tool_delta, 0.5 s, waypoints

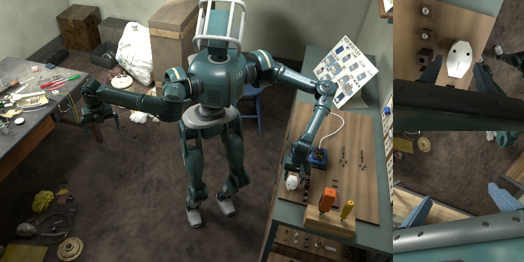R -388 907 954, 0 100 0, 94 0 35, 110. L 443 1192 920, 0 100 -2, -95 1 32, 60. Base. Camera 1253, 0 69 72, 100 0 0

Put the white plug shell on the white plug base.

R500500500 L499501521500500500500 B500500500
